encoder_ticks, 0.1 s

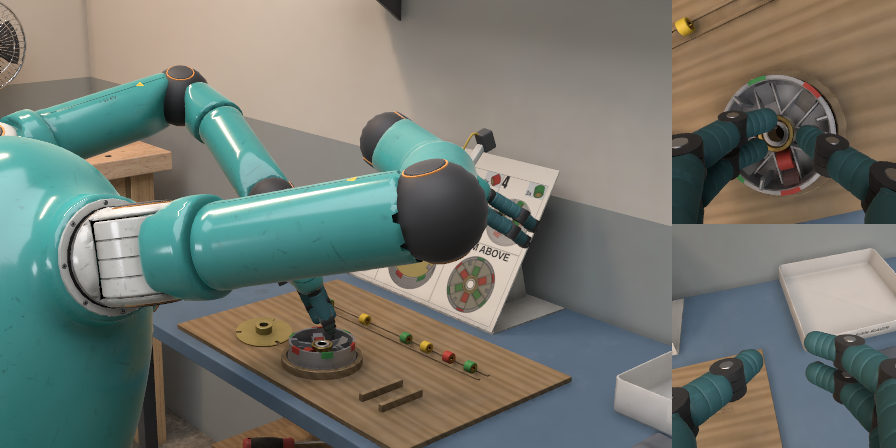R joints 106 90 -71 128 -128 76 -9, 571 -298 286, 81 -16 -57, -19 -98 1, 27, tips 0 -23 146, 12 21 146, -12 22 146. L joints 121 33 -96 110 -110 79 -5, 474 -18 89, 46 8 -89, -33 -91 -25, 15, tips 0 17 145, 12 -13 146, -12 -18 146. Torso joints 429. Base. Camera -402 -1140 674, 60 75 -29, 78 -62 0
3250,3077,1239,3506,592,2910,1951,27,0,-23,146,12,21,146,-12,22,146,3423,2418,955,3298,801,2944,1991,15,0,17,145,12,-13,146,-12,-18,146,429,0,0,2048

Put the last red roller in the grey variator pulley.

3251,3078,1239,3506,593,2910,1950,27,0,-22,146,12,22,146,-12,23,147,3433,2353,942,3202,745,2945,1980,17,0,17,145,12,-16,147,-12,-17,146,429,0,0,2048
